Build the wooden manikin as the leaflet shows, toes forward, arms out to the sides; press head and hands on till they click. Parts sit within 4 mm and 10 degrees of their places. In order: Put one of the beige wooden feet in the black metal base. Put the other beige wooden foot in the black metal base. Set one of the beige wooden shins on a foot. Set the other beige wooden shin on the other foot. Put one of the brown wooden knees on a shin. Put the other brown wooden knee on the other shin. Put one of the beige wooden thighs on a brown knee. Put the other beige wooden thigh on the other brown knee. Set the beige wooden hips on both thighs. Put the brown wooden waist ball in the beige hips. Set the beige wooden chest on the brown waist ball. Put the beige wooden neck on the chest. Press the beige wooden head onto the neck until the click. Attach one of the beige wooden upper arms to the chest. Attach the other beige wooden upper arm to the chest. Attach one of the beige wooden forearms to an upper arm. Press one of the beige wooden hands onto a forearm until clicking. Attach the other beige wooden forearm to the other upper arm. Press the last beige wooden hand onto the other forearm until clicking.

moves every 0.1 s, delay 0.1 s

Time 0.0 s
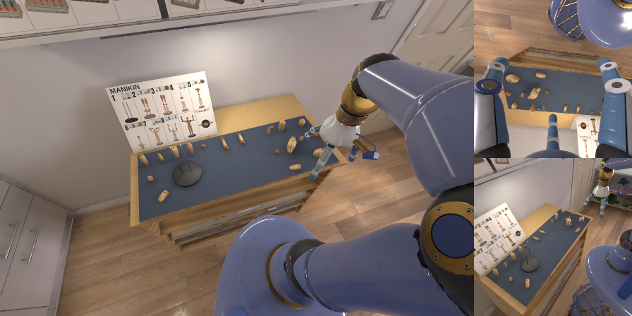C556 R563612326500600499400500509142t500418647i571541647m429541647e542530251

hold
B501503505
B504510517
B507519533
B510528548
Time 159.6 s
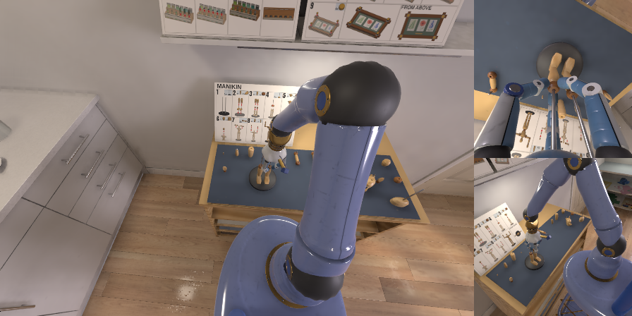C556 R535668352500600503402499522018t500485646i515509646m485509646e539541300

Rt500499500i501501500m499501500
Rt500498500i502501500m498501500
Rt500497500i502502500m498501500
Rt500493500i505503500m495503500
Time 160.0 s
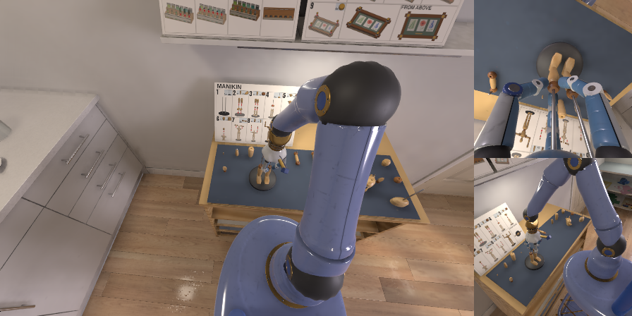C556 R535668352500600503402499522021t500483646i516510646m483510647e539541300

Rt500492500i506503500m495503500
hold
hold
hold
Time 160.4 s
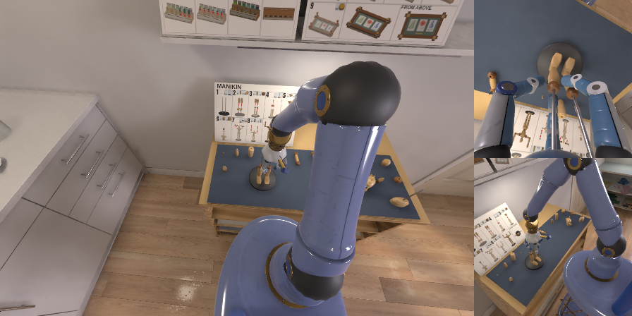C556 R535668352500600503402499522035t500475646i522513646m478513647e539541300

R500496500
R500491500
R500483500
R500474500
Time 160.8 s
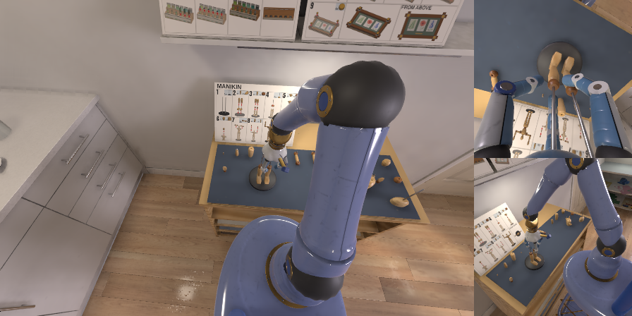C556 R535664352500600503402499522036t500474646i522513646m478513647e539540297

R500461500
R500452501
R498452503
R496459508
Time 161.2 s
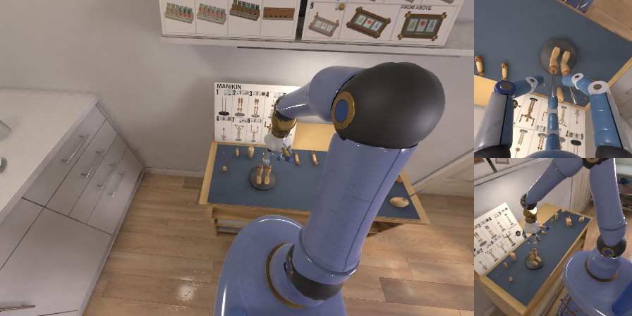C556 R535646353500600503402499522036t500474646i523513646m478513647e540535286

R493474514
R490491521499500500500
R486512529e492513531
R482528535499500500500
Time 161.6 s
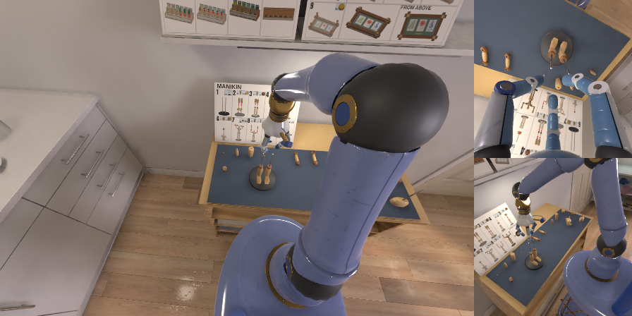C556 R530641362500600502402499522036t500474646i523513646m478513647e538537291

R479539538499500500500
R480545539499500500500
R482545536
R483541531500500500500
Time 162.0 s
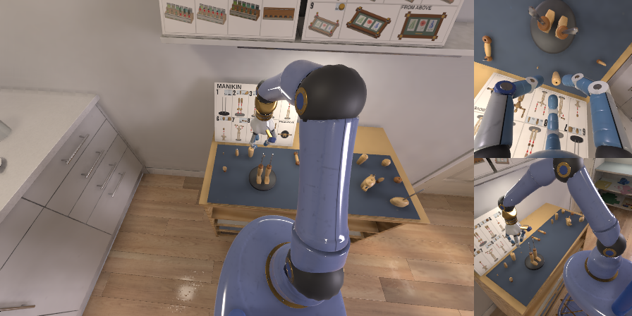C556 R522659377500600499402500522036t500474646i523513646m478513647e533550311

R487534523
R491527517
R495518511501500500500
R497511505
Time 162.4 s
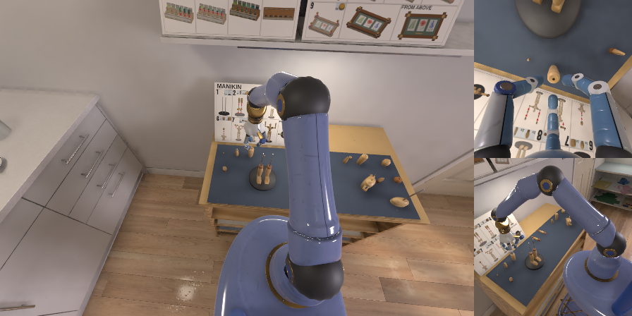C556 R518671386501600499402501522036t500474646i523513646m478513647e530560321

R499505502
hold
hold
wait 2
R500502500t500495500i504503500m496503500
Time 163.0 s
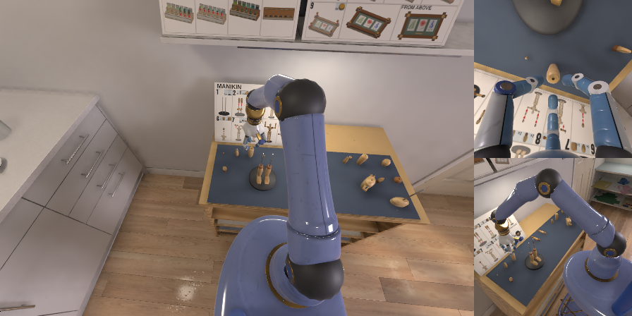C556 R518672386501600499402501522036t500474646i523513646m478513647e530561322

R500506500
R500513500m496502500
R500519499t500498500i502501500
R500522499
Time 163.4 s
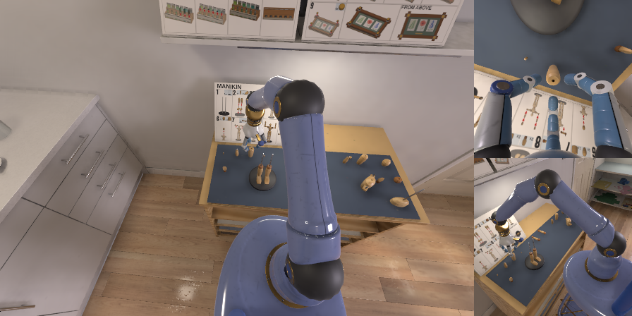C556 R518676386501600499402501522045t500470646i526515646m474515647e530564324

R500521500
R500514500
R500507500
hold
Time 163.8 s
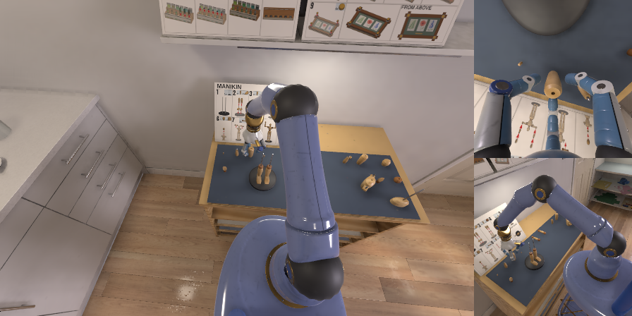C556 R518683386501600499402501522046t500469646i527516647m473515647e529567326

hold
hold
Rt500504500i496498500m505497500
R500500500
Rt500504500i496498500
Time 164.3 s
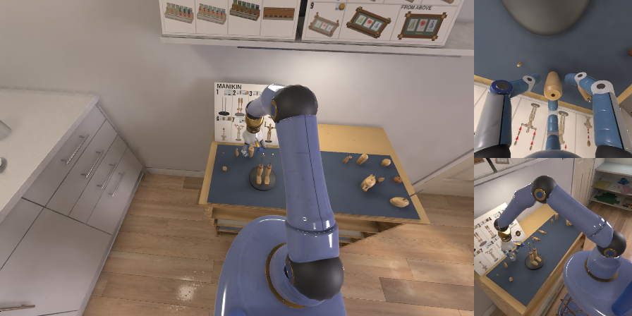C556 R518684386501600499402501522040t500472646i524514647m476514647e529567326

Rt500504500i496497500m505497500
Rt500504500i496497500m505497500
Rt500504500i496497500
Rt500504500i496498500m505497500
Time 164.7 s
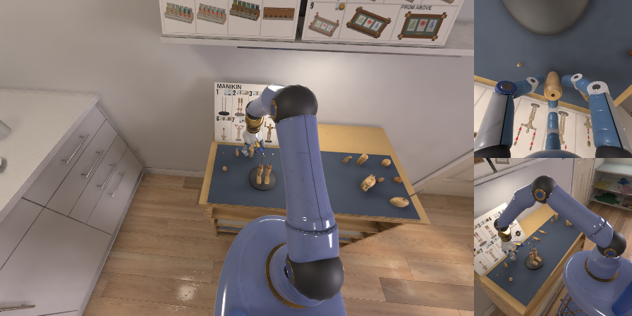C556 R518684386501600499402501522029t500476646i520511647m481511647e529567326

Rt500504500i496498500m505497500
Rt500504500i495498500m502499500
Rt500502499i496498498m504498498
Rt500505497i492496496m508495495
Rt500506497i492495495m510494494
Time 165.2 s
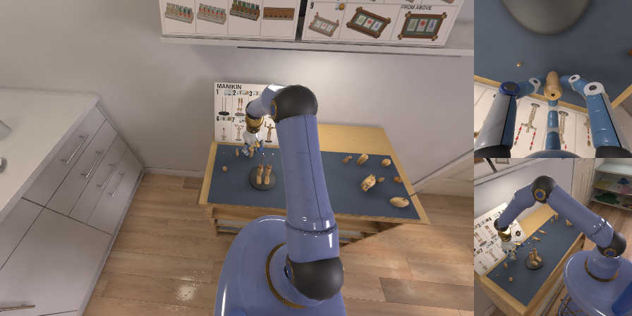C556 R518684386501600499402501522025t500479646i518510647m483509647e529567326

R500499500t500504498i495497497m506497497
R500497500i495497498
R500494500
R500491500
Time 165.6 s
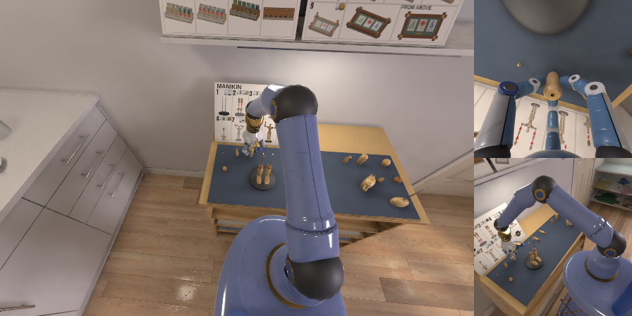C556 R518683386501600499402501522025t500479646i518510646m484509646e530566326

R500487499
R501483498
R501477496500502500500
R502471492500504500500
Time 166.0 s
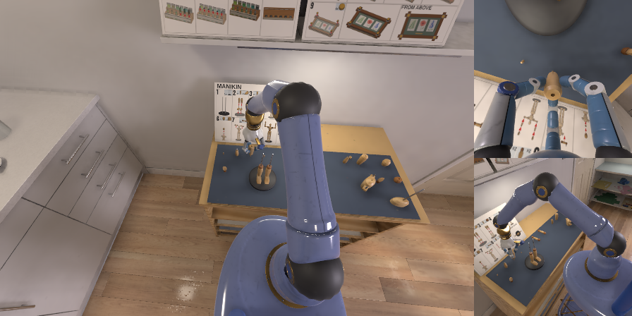C556 R518677385501600499402501522025t500479646i518510646m484509646e530562322

R503465486500506500500
R505460481500509500500
R507456476499511499500t500505498i493497497m507496497
R507452471499513500500i492496496
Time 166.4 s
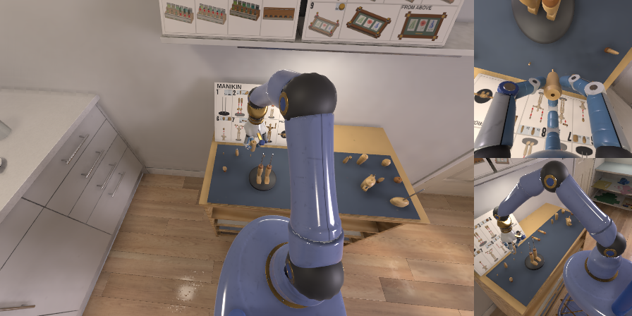C556 R520659377501600500406501535025t500479646i518510646m484509646e531550311

R508450468499515500500m508495496
R509449466499516500500
R508451468499515500500t500506498
R507455471499514500500i493496497
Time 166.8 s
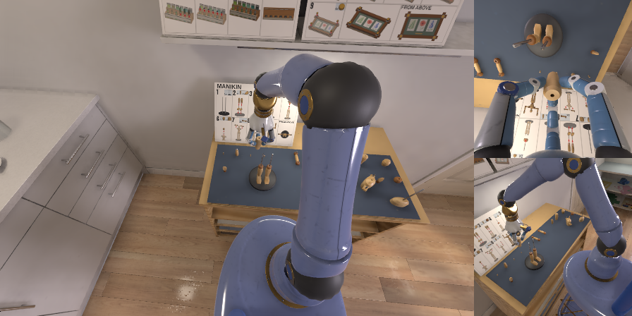C556 R523640365500600501415500553024t500479646i518510646m483509646e534537292

R506462475499512500500
R505469480498509500500
R504477485498506500500
R503486491499504499500
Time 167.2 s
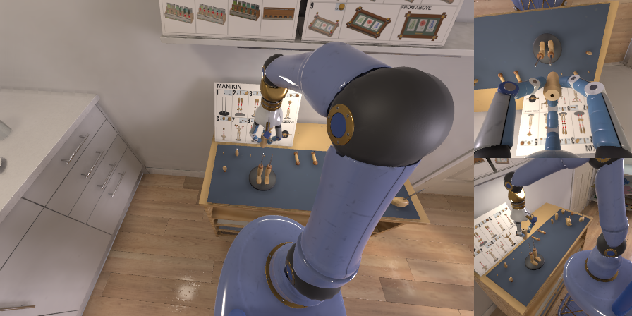C556 R525625355500600500424500565024t500479646i518510646m483509646e536532279

R501493495499503499500
R500497498
R500499500
hold
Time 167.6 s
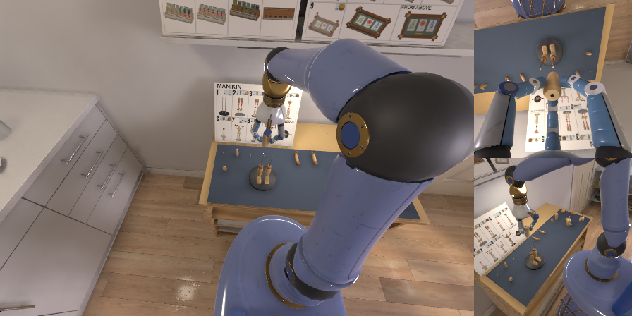C556 R526622353501600499427501568024t500479646i518510646m483509646e536532278

hold
hold
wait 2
R500502500
R500504500
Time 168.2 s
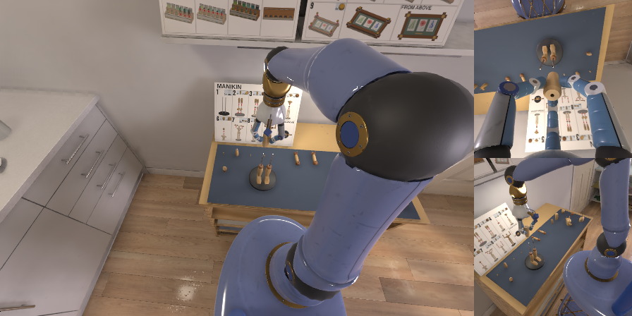C556 R526623354501600499427501568024t500479646i518510646m483509646e536532278

R500508500
R500512500499500500500
R500514501
R500515501
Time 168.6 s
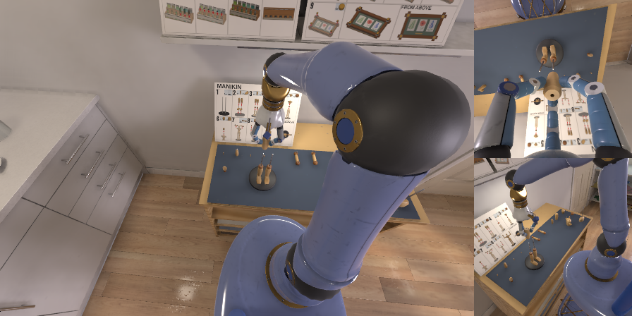C556 R526628354501600498427502568024t500479646i518510646m483509646e536533280

R500514500
R500513499499500499500
R499511500
R499509501
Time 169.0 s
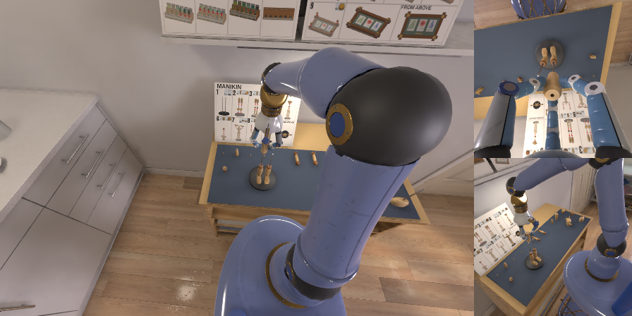C556 R526633354502600497427503568024t500479646i518510646m483509646e535534283

R500507500
R501506499
R500504500
R500502500
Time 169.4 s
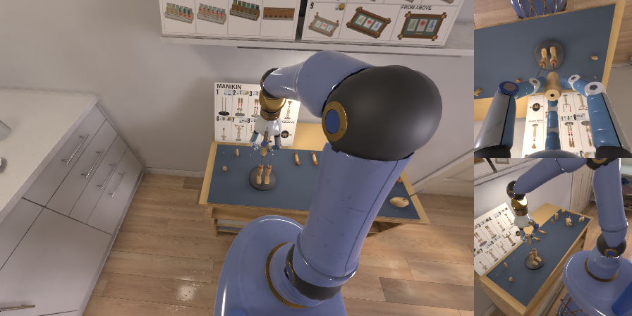C556 R526636354502600497427503568024t500479646i518510646m483509646e535534284

R500501500
hold
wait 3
R500503500
R500506500
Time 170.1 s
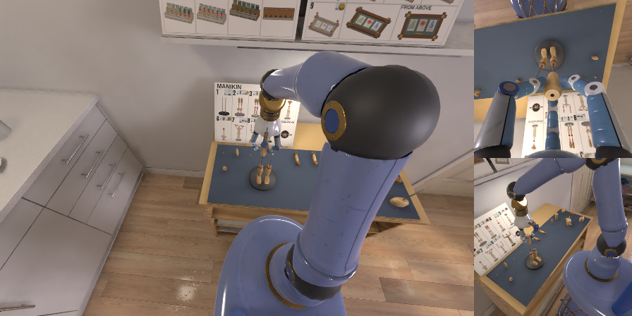C556 R526636354502600497427503568024t500479646i518510646m483509646e535534285

R500513500
R500519500
R500523500
R500525500
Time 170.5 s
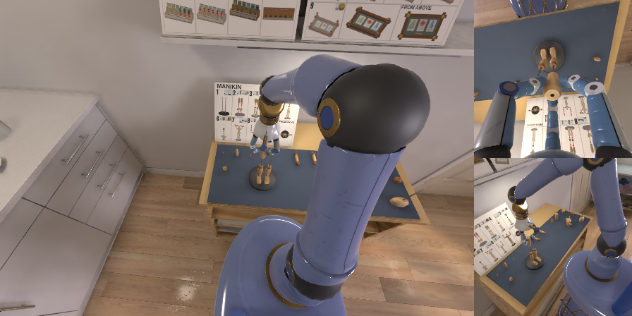C556 R526644354502600497427503568024t500479646i518510646m483509646e534536288

R500525500
R500523499e494505511
R500518499
R500512500
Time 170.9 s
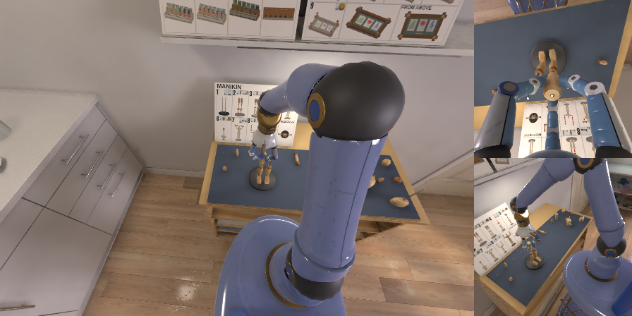C556 R526654353502600497427503568024t500479646i518510646m483509646e532538294

R500507500
hold
R500500500
hold
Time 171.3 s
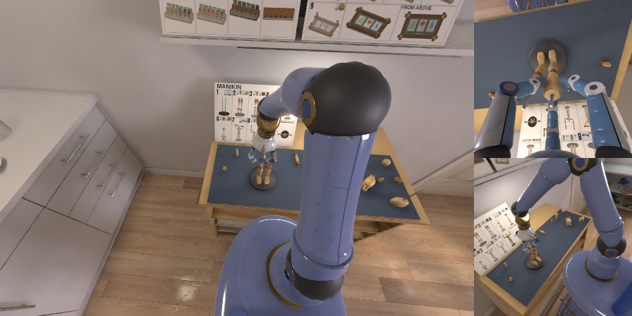C556 R526656354502600497427503568026t500478646i518510646m483509647e532539295

hold
Rt500503499i497498499m504498499
Rt500501500i499500500m501500500
Rt500499500i501501500m499500500
Rt500498500i501501500m499501500
Rt500497500i502501500m498501500
Rt500497500i503501500m498501500
Rt500496500i504503500m494504500
hold
Ri503502500
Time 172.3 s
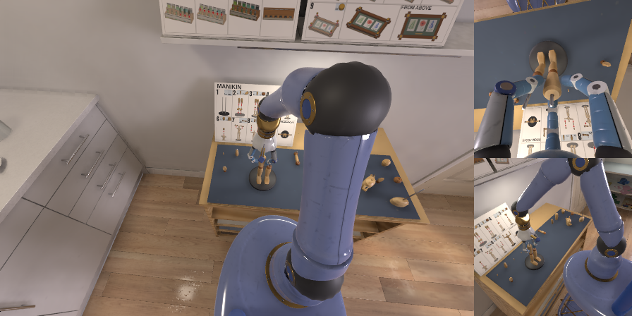C556 R526656354502600497427503568036t500473646i522513646m478513647e532539295

hold
R500498500
R500496500
R500489500
